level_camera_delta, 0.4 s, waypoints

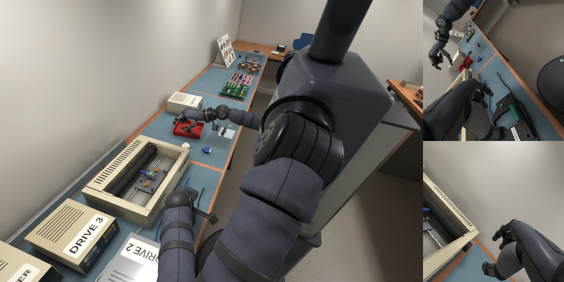R -98 584 804, -56 82 11, -83 -56 -2, 32, tips 15 15 124, 15 79 125, 6 43 74, -10 41 66, -21 39 59. L -28 665 403, -16 99 5, -31 0 -95, 48, tips 15 -4 124, 15 -90 125, 6 -44 74, -10 -40 66, -21 -39 59. Base. Camera 764, 6 63 77, 100 -10 0

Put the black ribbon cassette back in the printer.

R500500500500500500501t500500500m500500499r500500500l500500500 L504535493501502501499t500500500i499500500m500500500r500500500l501500499 B500500500
